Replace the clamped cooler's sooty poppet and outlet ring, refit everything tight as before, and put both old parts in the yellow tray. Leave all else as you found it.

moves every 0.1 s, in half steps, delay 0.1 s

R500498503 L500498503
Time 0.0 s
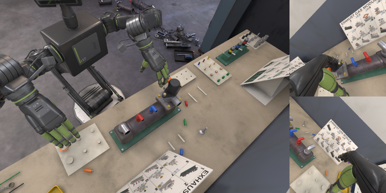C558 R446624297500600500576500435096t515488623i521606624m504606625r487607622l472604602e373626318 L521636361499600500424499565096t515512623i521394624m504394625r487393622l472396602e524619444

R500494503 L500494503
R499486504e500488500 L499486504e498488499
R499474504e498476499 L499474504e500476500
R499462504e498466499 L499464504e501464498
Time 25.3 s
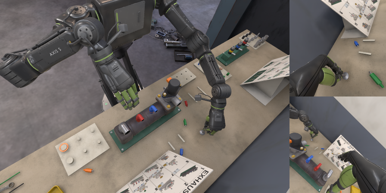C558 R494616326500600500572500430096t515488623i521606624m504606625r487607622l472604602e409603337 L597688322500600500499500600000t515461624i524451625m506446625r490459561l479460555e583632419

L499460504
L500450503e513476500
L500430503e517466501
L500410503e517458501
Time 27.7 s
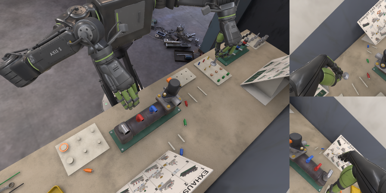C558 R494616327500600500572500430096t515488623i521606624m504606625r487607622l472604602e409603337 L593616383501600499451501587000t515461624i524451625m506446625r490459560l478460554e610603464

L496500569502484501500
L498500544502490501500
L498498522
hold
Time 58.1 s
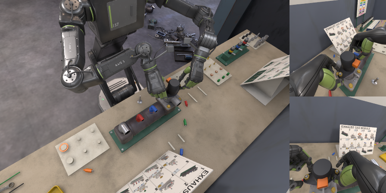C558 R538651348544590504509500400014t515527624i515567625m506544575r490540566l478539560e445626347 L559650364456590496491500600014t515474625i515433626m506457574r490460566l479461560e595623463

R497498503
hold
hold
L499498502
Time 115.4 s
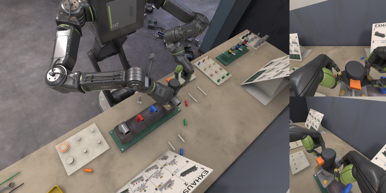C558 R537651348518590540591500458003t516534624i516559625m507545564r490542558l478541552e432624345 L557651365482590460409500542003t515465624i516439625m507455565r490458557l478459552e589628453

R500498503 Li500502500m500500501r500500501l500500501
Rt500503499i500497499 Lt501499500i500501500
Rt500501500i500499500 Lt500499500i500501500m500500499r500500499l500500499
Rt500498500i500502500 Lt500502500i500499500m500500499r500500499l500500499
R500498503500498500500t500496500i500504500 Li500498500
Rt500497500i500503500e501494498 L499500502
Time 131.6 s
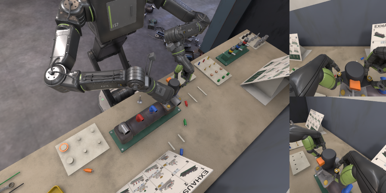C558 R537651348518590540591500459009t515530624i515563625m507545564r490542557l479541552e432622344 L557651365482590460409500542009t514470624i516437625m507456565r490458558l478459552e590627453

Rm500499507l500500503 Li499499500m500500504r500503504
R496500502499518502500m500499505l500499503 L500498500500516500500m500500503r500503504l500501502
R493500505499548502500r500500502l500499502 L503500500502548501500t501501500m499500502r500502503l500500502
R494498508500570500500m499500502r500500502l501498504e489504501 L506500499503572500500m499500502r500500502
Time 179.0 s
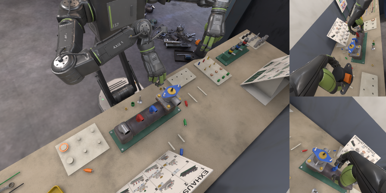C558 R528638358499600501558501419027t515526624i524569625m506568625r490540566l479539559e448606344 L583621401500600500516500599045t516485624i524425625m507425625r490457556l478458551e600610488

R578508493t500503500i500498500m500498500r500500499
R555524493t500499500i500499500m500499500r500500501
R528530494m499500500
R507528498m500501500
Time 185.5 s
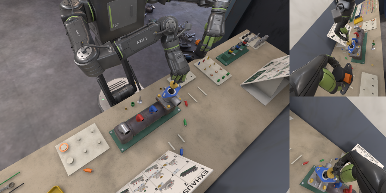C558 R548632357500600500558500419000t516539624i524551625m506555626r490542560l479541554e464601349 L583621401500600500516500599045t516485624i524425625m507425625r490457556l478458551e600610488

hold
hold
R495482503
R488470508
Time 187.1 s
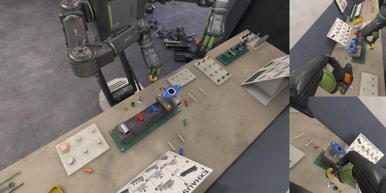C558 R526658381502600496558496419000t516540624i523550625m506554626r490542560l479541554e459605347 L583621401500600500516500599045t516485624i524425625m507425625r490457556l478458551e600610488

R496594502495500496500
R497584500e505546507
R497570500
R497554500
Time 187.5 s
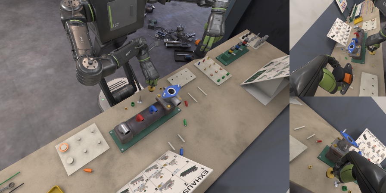C558 R526678381504600494558493419000t516540624i523550625m506554626r490542560l479541554e460617349 L583621401500600500516500599045t516485624i524425625m507425625r490457556l478458551e600610488

R497536500
R497520500
R496514502
R496512502t500503499
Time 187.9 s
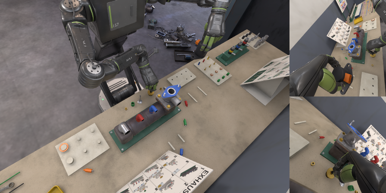C558 R526686381504600494558493419000t516540624i523550625m506554626r490542560l479541554e460621349 L583621401500600500516500599045t516485624i524425625m507425625r490457556l478458551e600610488

R497506500t500499500i501503501m501501499r500500501l500499501
Rt499492501i501511501m501508500r499500503l500500502 Lt501473494i498513498
Rt499488501i501516502m501512500r499500504l500500503
Rt499488500i500515500m500511500l500500503
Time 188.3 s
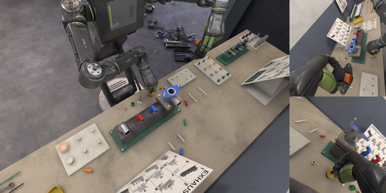C558 R526688381504600494558492419007t515535624i524556626m506559625r490541562l478540556e460622350 L583621401500600500516500599045t516485624i524425625m507425625r490457556l478458551e600610488

Rt500493500r500500502
Ri500503499r500500502
Rl500499501
Rr500499501
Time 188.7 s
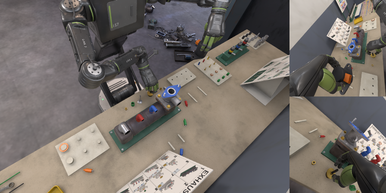C558 R526688381504600494558493419026t515526624i524567625m506568625r490541565l478540558e460622350 L583621401500600500516500599045t515485624i524425625m507425625r490457556l478458551e600610488

hold
Rr500499501l501500501
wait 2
R497498500504500501500t500497500i500504500m500503500
R499500502507500503500t500494500i500506500m500506500
R500500500509500505500t500494500i500506500m500506500
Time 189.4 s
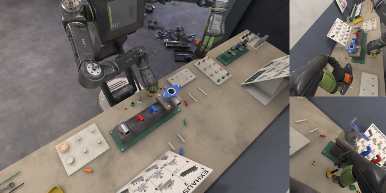C558 R526688381503600496558495419030t515525624i524569625m506569625r490540566l479539560e460622349 L583621401500600500516500599045t515485624i524425625m507425625r490457556l478458551e600610488

R500498500508500506500t500495500i500504500m500504500
Rt500492500i500508500m500508500
hold
hold
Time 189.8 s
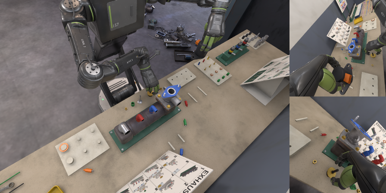C558 R526688381500600500558500419049t515515625i524579625m506579625r490540566l479539560e459621349 L583621401500600500516500599045t515485624i524425625m507425625r490457556l478458551e600610488

Rm500501500
hold
R497502500
R497512500e502502501
R497524500e503506503
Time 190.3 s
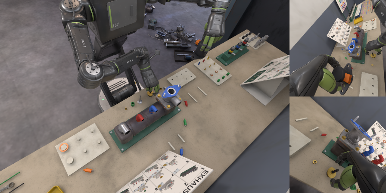C558 R526689381500600500558500419052t515513624i524580625m506580625r490540566l479539560e459622349 L583621401500600500516500599045t515485624i524425625m507425625r490457556l478458551e600610488

R497532500
R496536502
R497534500
R497528500
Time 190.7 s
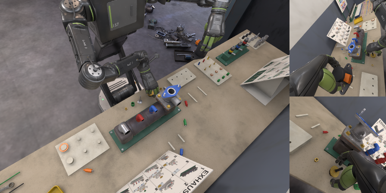C558 R526695381500600500558500419052t515513624i524580625m506580625r490540566l479539560e460625350 L583621401500600500516500599045t515485624i524425625m507425625r490457556l478458551e600610488

R497514500
hold
hold
Rt500507500i500494500m500494500
Rt500513500i500488500m500488500
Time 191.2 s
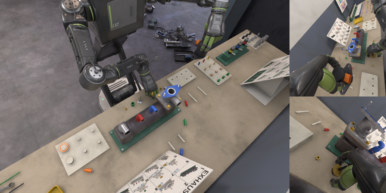C558 R526699381500600500558500419052t515513624i524580625m506580625r490540566l479539560e459627351 L583621401500600500516500599045t515485624i524425625m507425625r490457556l478458551e600610488

Ri500488500m500488500
Rt500511500i500489500m500489500
Rt500502499i500499499m500499499r500500499l500500499
Rt501506498i499499499m500498498r500500497l500500497
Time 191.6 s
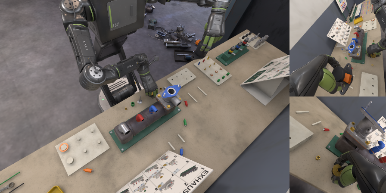C558 R526699381500600500558500419029t515524625i524568626m506569626r490540566l479539560e459627351 L583621401500600500516500599045t515485624i524425625m507425625r490457556l478458551e600610488

Rt501507498l501500497
Rt501508499i499497500m500495499r500500497
Rt500507499i500496500r500500497l501501498
Rl501500498
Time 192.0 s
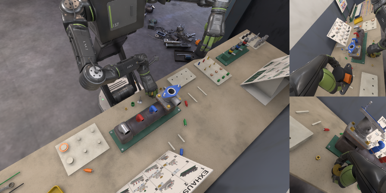C558 R526699381500600500558500419028t515526624i523568625m506569625r490540563l479539557e459627351 L583621401500600500516500599045t515485624i524425625m507425625r490457556l478458551e600610488

Ri500496499m500495498r500500497l500500498
R497494500r500500497l500500498 Lt503473494m499514496
R497484500
R497474500r500501497l500501498
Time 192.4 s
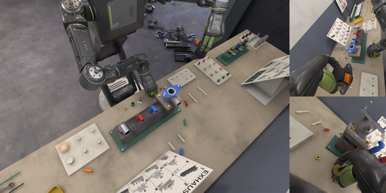C558 R526699381500600500558500419026t515526624i524566625m507568625r490540559l479540554e459627351 L583621401500600500516500599045t516485624i524425625m506425625r490457556l478458551e600610488

R497468500
R497462500e502476494
R497462500r500501499l500501499e502474494
R497464500e499480494
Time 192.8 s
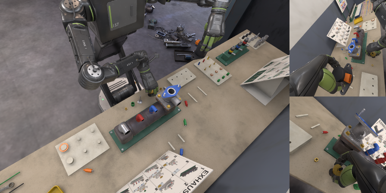C558 R526693381500600500558500419026t515526624i524566625m507568625r490541557l478541552e459624350 L583621401500600500516500599045t516485624i523425625m506425625r490457556l478458551e600610488

R497464500e499480494
R497462500t499507498r500501499l500501499e499478494
R499458502e499478494
R496456499e497478495
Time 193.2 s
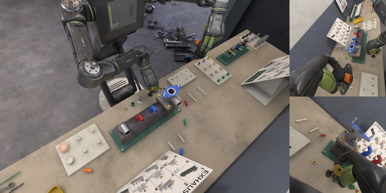C558 R526685381500600500558500419026t515526624i524566625m507568625r490542556l478542551e459619349 L583621401500600500516500599045t516485624i523425625m506425625r490457556l478458551e600610488

R485456490e486474491 Lt501473494
R473460483499500502500e474472487
R461476471496500502500e463478485
R454490465493500502500e454482483
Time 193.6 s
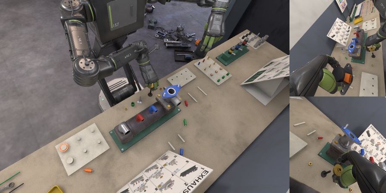C558 R523676378499600499558500419025t514527624i524566625m507568625r490542556l478542551e454612346 L583621401500600500516500599045t516485624i523425625m506425625r490457556l478458551e600610488

R452496464
R454498465496500502500
R460498470496500502500
R471498479496500502500
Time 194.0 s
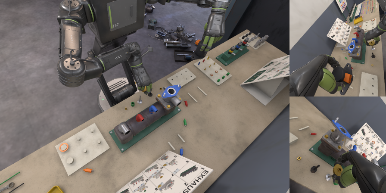C558 R513675370498600495558497419025t514527624i524566625m507568625r490542556l478542551e442611343 L583621401500600500516500599045t516485624i523425625m506425625r490457556l478458551e600610488

R483498489
hold
hold
hold
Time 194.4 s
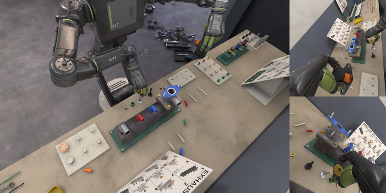C558 R510676368497600494558497419025t514527624i524566625m507568625r490542556l478542551e440610343 L583621401500600500516500599045t516485624i523425625m506425625r490457556l478458551e600610488

hold
Lt500473494
R497500500
R499510502t501506499m499495499r499501500
R499520502
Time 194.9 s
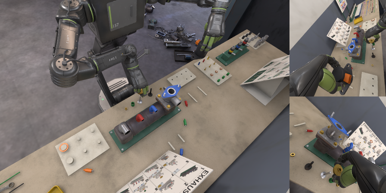C558 R510676368497600494558497419025t514527624i524566625m507568625r490542556l478542551e440611343 L583621401500600500516500599045t514485624i523425625m506425625r490457556l478458551e600610488

R499526502
R497528503e506512502
R497524503
R499516502
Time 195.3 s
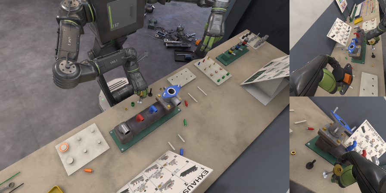C558 R510682368497600494558497419025t515527624i524566625m506568625r489543556l478542551e441614343 L583621401500600500516500599045t514485624i523425625m506425625r490457556l478458551e600610488

R497512500
R497510500
R497510500
R497510500
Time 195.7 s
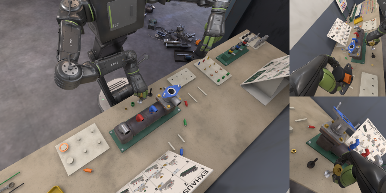C558 R510685368497600494558497419025t515527624i524566625m506568625r489543556l478542551e442616344 L583621401500600500516500599045t514485624i523425625m506425625r490457556l478458551e600610488

R497512500
R497516500
R497520500
R496522502
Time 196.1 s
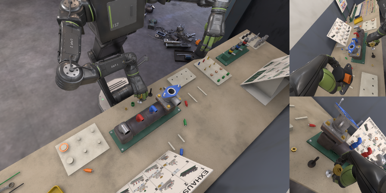C558 R510689368497600494558497419025t515527624i524566625m506568625r489543556l478542551e442619344 L583621401500600500516500599045t514485624i523425625m506425625r490457556l478458551e600610488

R497522500
R497522500e506506502
R499522502e506508502 Lt503473494
R499520502
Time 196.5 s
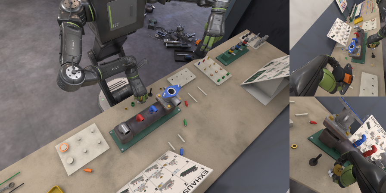C558 R510695368497600494558497419025t515527624i524566625m506568625r489543556l478542551e443621345 L583621401500600500516500599045t514485624i523425625m506425625r490457556l478458551e600610488

R497520500t499506499
R497518500t499504499m500497499
R497510500t500502500i500499500m500499500
Rt500499500i500501500m500501500
